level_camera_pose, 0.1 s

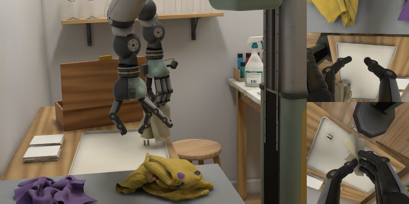R -6 353 1598, 0 100 0, 68 0 -73, 0, tips 0 -9 144, 23 10 146, 0 9 146, -23 10 147. L -75 361 1301, 1 100 -1, -100 1 -4, 30, tips 0 25 145, 23 -103 129, 0 -23 147, -23 -102 130. Base. Camera 511, -1 22 98, 100 5 0
R499588650500600500568500427000t500500500i500500500m500500500r500500500 L481590575501600499400501496030t500500500i500500500m500500500r500500500 B500500500

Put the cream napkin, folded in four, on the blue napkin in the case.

R501589658499600500579501439000t500502499i500501501m500495498 L481590575501600499400501496031r500498498
